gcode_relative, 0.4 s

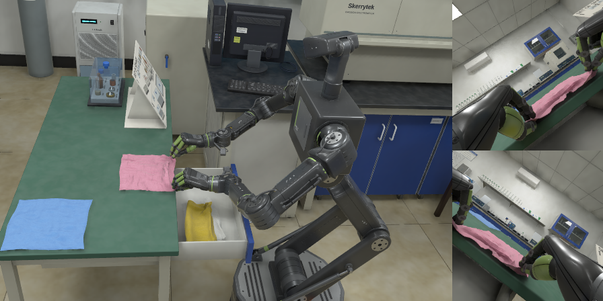R 548 -192 833, 74 15 -66, 65 14 75, 0, tips 15 42 125, 25 47 125, 8 49 127, -10 42 56, -22 41 51. L 546 -1 825, 74 -18 -65, -63 13 -76, 2, tips 14 -28 125, 22 -44 123, 6 -45 124, -10 -41 62, -22 -39 56. Base. Camera 614 1409 1918, -15 -82 -55, -99 11 9

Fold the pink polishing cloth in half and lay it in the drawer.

T1 G91 G1 X0.7 Y-0.1 Z-0.5 A0.0 B0.0 C0.0 S0.3
T1 M100 (ring) -0.5 1.4 -0.3
T2 G91 G1 X-0.7 Y0.4 Z5.9 A0.4 B-0.8 C-0.1 S0.0
